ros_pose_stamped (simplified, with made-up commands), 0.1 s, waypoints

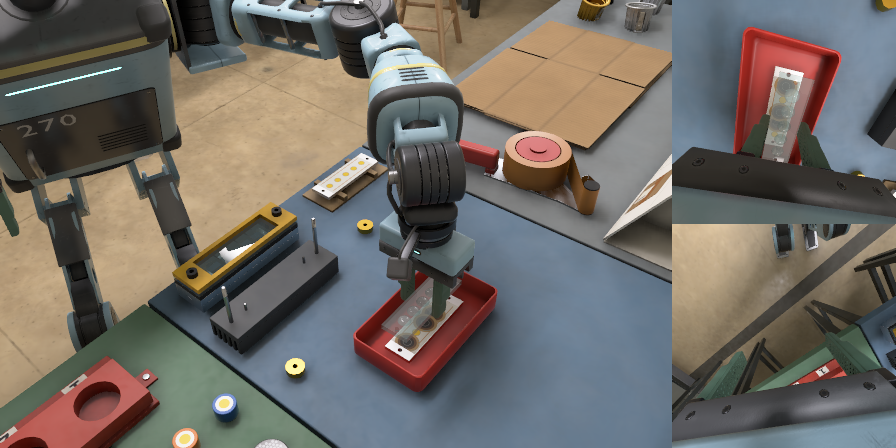R 395 -178 157, 0 0 -100, 0 100 0, 110. L 668 353 51, 0 0 -100, -90 -43 0, 39. Base. Camera 1181 37 715, -70 27 -66, 40 91 -5
right_pose: {position: {x: 0.3946, y: -0.1777, z: 0.1568}, orientation: {x: 0.000, y: 1.000, z: 0.000, w: 0.000}}
right_gripper: {position: 0.1100}
left_pose: {position: {x: 0.6682, y: 0.3525, z: 0.0507}, orientation: {x: -0.847, y: 0.532, z: 0.000, w: 0.000}}
left_gripper: {position: 0.0391}
base: {forward: 0.0000, left: 0.0000, turn_left: 0.000}

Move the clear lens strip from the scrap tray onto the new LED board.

right_pose: {position: {x: 0.3941, y: -0.1774, z: 0.1571}, orientation: {x: 0.000, y: 1.000, z: 0.000, w: 0.000}}
left_pose: {position: {x: 0.6311, y: 0.3568, z: 0.0644}, orientation: {x: -0.847, y: 0.532, z: 0.000, w: -0.001}}
left_gripper: {position: 0.0344}
base: {forward: 0.0000, left: 0.0001, turn_left: 0.000}
